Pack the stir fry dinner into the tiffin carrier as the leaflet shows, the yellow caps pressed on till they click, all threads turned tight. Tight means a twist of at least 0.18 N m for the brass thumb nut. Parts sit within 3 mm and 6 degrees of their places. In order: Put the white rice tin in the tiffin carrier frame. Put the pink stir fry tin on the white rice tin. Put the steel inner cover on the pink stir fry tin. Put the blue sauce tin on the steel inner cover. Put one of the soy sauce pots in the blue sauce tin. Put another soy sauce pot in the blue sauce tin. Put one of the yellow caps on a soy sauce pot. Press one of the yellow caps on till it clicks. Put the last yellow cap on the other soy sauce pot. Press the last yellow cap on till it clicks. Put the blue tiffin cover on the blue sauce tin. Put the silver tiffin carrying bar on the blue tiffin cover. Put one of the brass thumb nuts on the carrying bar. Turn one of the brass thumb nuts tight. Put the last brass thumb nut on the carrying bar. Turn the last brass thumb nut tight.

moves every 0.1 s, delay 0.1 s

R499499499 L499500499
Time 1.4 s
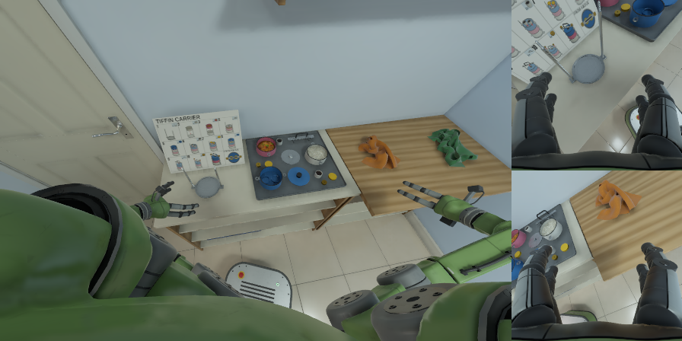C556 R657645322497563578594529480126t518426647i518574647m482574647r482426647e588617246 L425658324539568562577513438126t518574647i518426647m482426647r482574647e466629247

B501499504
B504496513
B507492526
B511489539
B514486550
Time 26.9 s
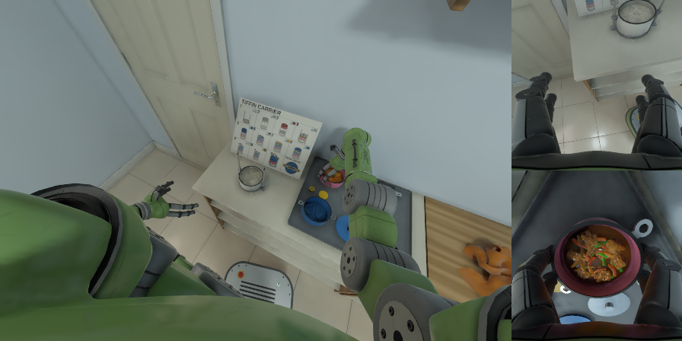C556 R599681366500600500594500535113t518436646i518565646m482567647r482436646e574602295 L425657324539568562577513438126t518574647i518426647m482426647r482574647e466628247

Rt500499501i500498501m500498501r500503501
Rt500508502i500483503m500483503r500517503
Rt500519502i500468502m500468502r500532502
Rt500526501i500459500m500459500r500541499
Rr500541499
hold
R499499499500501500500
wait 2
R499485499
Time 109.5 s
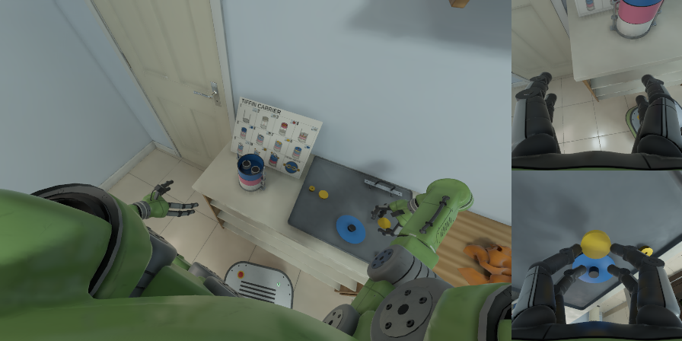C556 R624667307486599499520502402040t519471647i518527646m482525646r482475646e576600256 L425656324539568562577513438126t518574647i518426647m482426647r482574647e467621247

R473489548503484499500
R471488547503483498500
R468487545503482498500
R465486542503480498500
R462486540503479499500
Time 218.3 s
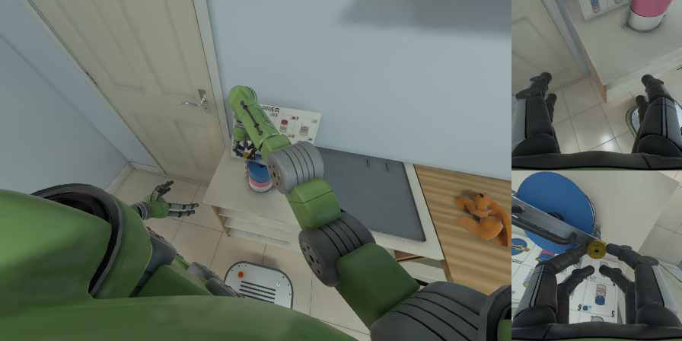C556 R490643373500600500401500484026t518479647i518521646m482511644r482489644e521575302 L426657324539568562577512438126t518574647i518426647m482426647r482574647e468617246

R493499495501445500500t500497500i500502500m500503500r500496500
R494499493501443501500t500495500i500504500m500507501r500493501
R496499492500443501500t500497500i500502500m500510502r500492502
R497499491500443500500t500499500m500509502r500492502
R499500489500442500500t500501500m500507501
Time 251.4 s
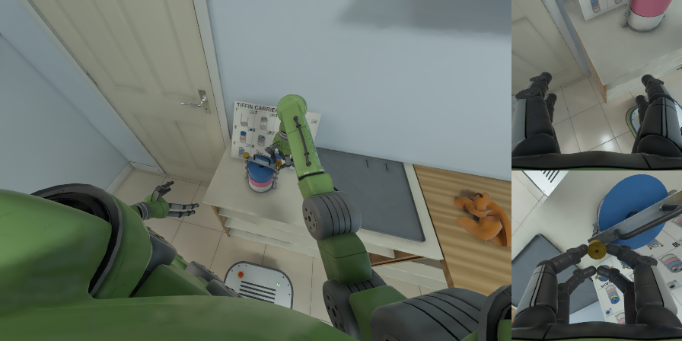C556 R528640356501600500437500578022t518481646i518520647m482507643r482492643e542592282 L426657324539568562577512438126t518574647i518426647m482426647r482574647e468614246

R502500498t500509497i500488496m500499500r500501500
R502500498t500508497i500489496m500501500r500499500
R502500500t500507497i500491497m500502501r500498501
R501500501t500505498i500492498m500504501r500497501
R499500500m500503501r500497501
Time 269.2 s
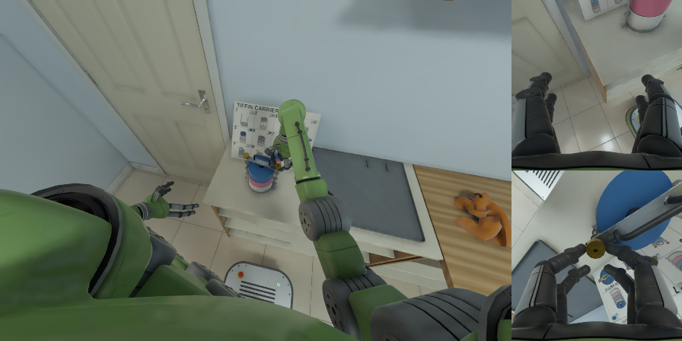C556 R528644357500600500439500579026t519478647i518520647m482518647r482482646e542602284 L425658324539568562577512438126t518574647i518426647m482426647r482574647e468616246

R503499495500528500500t500507497i500490496m500490496r500510496
R504499492500549500500t500510497i500487496m500487496r500513496
R503499490500557500500t500509497i500488496
R501499490500558500500t500510497i500488496
R499499490500557500500e501494492
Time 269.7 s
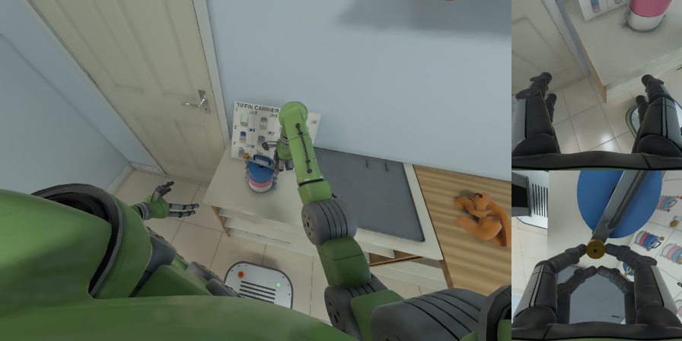C556 R529644354500600500504500600023t518480646i518518646m482507643r482493642e543599281 L425658324539568562577512438126t518574647i518426647m482426647r482574647e468616246

R497499491500557500500t500509497i500489496m500499500r500501500
R495499492500558500500t500508497
R493499493500558500500t500507497i500491497m500501500r500499500e498493495
R492499495500558500500t500507498i500492498m500502501r500499501e497498498
R493499497500550500500t500504499i500494498m500501500r500499500e497500500
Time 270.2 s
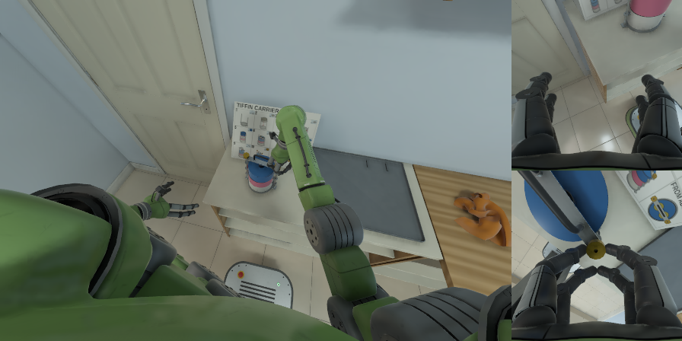C556 R527644350500600500590500544023t518480646i518519646m482508643r482492643e543595276 L425658324539568562577513438126t518574647i518426647m482426647r482574647e468616247

R496499499500528500500t500501500i500498500m500499500r500501500e498500501
R500499500500502500500t500499500i500501500m500499500r500500499e500501501
R504499501500473500500t500499500m500501500r500499500e501506502 Le500496500
R508500502500451500500t500498500i500502500m500502500r500498500e502511504 Le500495500
R508500503500443500500t500497500i500502500m500503500r500497501
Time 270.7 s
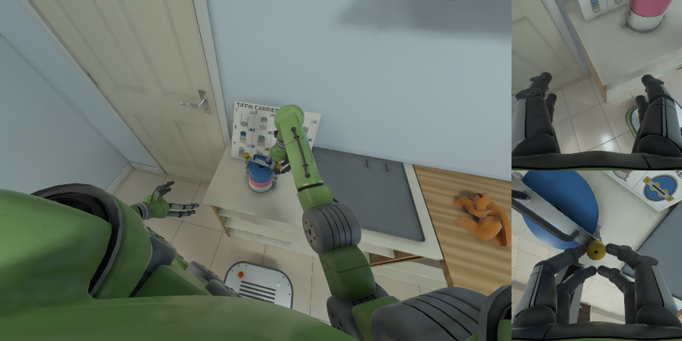C556 R526643350500600500593500537026t518478647i518521647m482508643r482492643e542595276 L426657324539568562577512438126t518574647i518426647m482426647r482574647e468615246

R507499504500443500500t500496499i500504499m500504500r500496500
R506498506500442500500t500497500i500502500m500507501r500493501
R504500506500443501500t501500500i500502500m500511502r500489502
R502500507500443501500m500510503r500490503
R500500508501443500500t500503500i500497500m500502502r500498502
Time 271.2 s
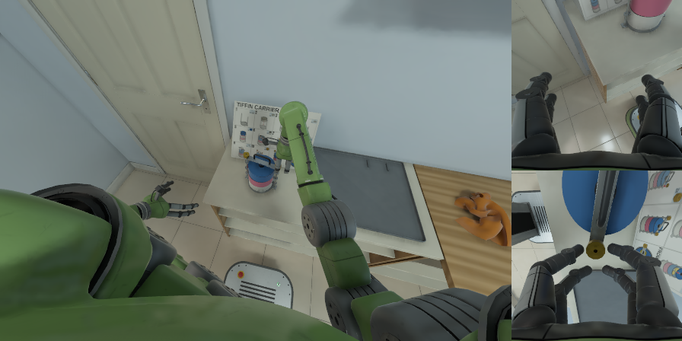C556 R529643354499600499501501600033t519475646i518524646m482519645r482481645e543600281 L426657324539568562577513438126t518574647i518426647m482426647r482574647e468614246

R498499508501442500500t500505500i500496500
R497499506501450500500i500496500
R498499502500472500500t500505500i500496500
R500499499500498500500t500503499i500496499m500496499r500503499
R503499495500528500500t500506497i500492497m500492497r500508497
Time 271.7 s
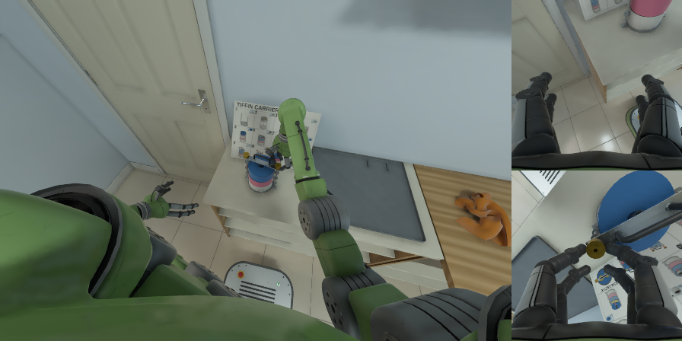C556 R528643357500600499438500578025t519479647i518520647m482518646r482482646e542602284 L425657324539568562577512438126t518574647i518426647m482426647r482574647e468614246

R504499492500549500500t500508497i500488496m500489496r500511496
R503499490500556500500t500508497i500489496
R501499490500558500500t500509497i500488496m500494498r500506498
R498499490500558500500t500510497i500488496m500496499
R496499491500557500500
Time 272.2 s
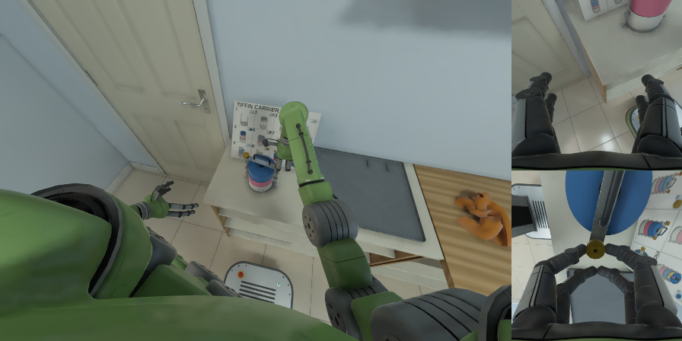C556 R529643352500600500536500593023t518480646i518518646m482507642r482493642e543597278 L425657324539568562577512438126t518574647i518426647m482426647r482574647e468614246

R495499492500557500500e499492492
R493499493500558500500e498495495
R492499495500558500500e498497498
R493499497500550500500e498498499
R496499499500528500500 Le500503500
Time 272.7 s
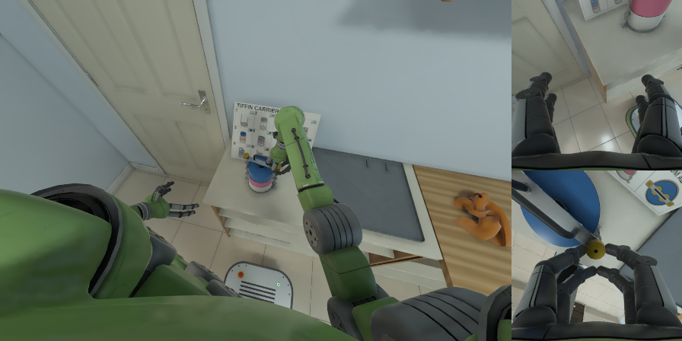C556 R525644350500600500599500517023t518480646i518519646m482506642r482493642e542595276 L425658324539568562577512438126t518574647i518426647m482426647r482574647e468614247

R499499500500509500500
R500499500
hold
Rt500506499i500492498m500499500r500501500
Rt500501500i500498500m500499500
R501499500501492501500t500499500i500501500m500501500r500499500
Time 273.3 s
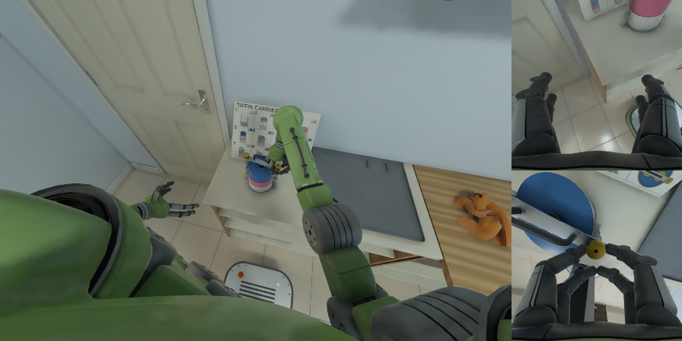C556 R525644350500600500600500509024t518480647i518519647m482507643r482492643e542594276 L425658324539568562577513438126t518574647i518426647m482426647r482574647e468615247

R504499501501471501500t500499500i500501500m500502500r500498500
R507499502500451500500t500498500i500501500m500502500r500498500
R508499503500443499500t500497500i500502500m500503500r500497500
R507500504501443500500t500496499i500503499m500504500r500496500
R506500505501443500500t500498500m500509502r500491502
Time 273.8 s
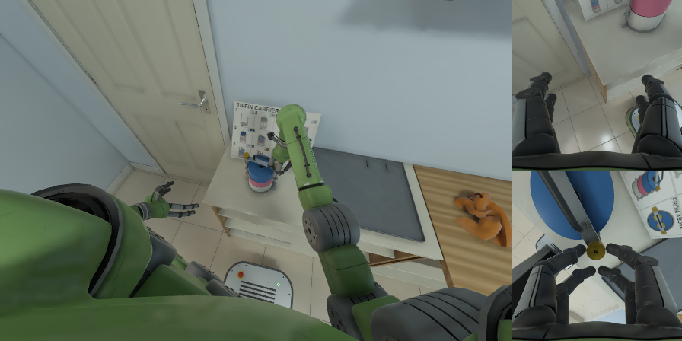C556 R528644351500600500569500572029t518477647i518522647m482509643r482490643e543597277 L425658324539568562577512438126t518574647i518426647m482426647r482574647e468615246

R504499507500442500500i500502500m500511503r500490503
R502499508500442500500m500511503r500490503
R500499508501442500500t500503500i500497501m500502502r500499502
R498500507501443500500t500505500i500496500
R497499506501450500500t500505500i500495500
